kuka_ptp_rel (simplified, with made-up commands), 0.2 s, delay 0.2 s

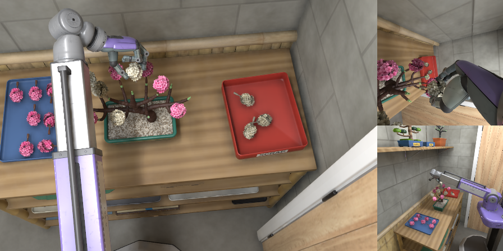R joints 15 105 189 -49 -107 35, 603 -293 1100, -55 -11 -83, 23 -97 -2, 39, tips 16 18 122, 24 72 123, 7 72 123, -8 28 64, -17 31 57. Torso joints 601. Base. Camera 9 -212 2053, 36 -15 -92, -39 -92 0

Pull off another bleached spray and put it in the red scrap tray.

PTP_REL {A1 6.03, A2 0.22, A3 6.7, A4 7.32, A5 6.61, A6 -2.29}
GRIP(24.3)
SET_thumb({thumb_x -0.6, thumb_y -2.8, thumb_z 1.7})
SET_index({index_x 0.1, index_y 1.1, index_z 0.5})
SET_middle({middle_x -0.2, middle_y 1.6, middle_z 0.5})
